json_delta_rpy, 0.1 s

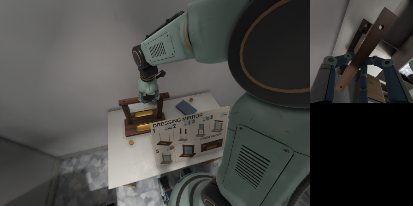R 418 106 292, 7 0 -100, -99 9 -7, 20, tips 0 -26 147, 8 12 142, -8 12 142. Base. Camera 44 188 758, 58 -18 -80, -30 -96 0

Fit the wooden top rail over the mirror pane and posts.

{"arm": {"position": {"x": 6.3, "y": 1.8, "z": -0.9}, "grip": 0.04}}
